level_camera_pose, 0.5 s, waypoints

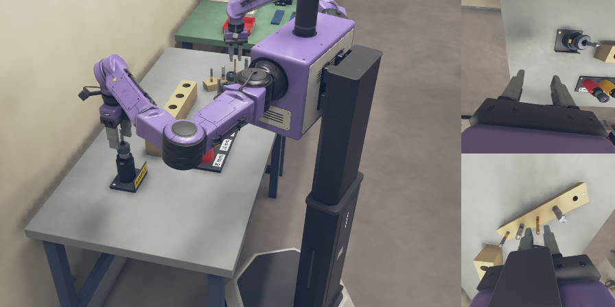R 34 1003 2030, 0 100 -1, 99 0 15, 24. L -297 852 1212, -1 100 0, 36 0 93, 55. Base. Camera 1125, 1 60 80, 100 -1 0
R508751758500600499599500515024 L426713553499600500536500593055 B500500500

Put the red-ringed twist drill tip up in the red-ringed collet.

R508765758500600499599500515022
